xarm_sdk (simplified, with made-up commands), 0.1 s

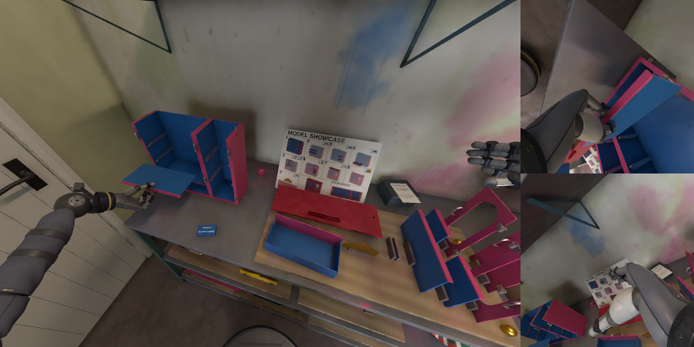R 366 -368 1311, 52 78 -33, 82 -57 -4, 96, tips 15 -12 123, 21 106 124, 4 106 125, -13 107 122, -28 104 102. L 585 427 999, 79 -61 3, -4 1 100, 0, tips 16 -38 124, 24 -50 125, 9 -51 125, -10 -43 56, -22 -42 51. Base. Camera 134 2 1494, 73 2 -68, 3 -100 0
right.set_servo_cartesian([365.7, -368.2, 1311.4, -173.4, -70.5, 49.2])
right.set_gripper_position(850)
right.move_thumb(14.9, -12.1, 123.1)
right.move_index(21.1, 105.6, 124.2)
right.move_middle(3.9, 106.3, 125.3)
right.move_ring(-12.5, 106.7, 121.6)
right.move_little(-28.2, 104.3, 102.2)
left.set_servo_cartesian([584.6, 427.1, 999.1, 88.1, -1.1, 52.6])
left.set_gripper_position(0)
left.move_thumb(15.8, -37.6, 124.4)
left.move_index(24.3, -50.0, 125.4)
left.move_middle(8.7, -50.7, 125.0)
left.move_ring(-10.0, -43.1, 55.8)
left.move_little(-22.0, -41.8, 50.9)
base.move(0.0, 0.0, 0.0)

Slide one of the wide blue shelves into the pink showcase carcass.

right.set_servo_cartesian([365.3, -368.6, 1311.4, -173.4, -70.6, 49.2])
left.set_servo_cartesian([584.2, 426.9, 999.9, 87.6, -1.1, 52.3])
left.move_thumb(21.4, -72.4, 107.1)
left.move_index(16.4, -27.3, 112.5)
left.move_middle(5.6, -39.6, 119.0)
left.move_ring(-10.3, -42.5, 56.1)
left.move_little(-21.4, -41.3, 51.3)
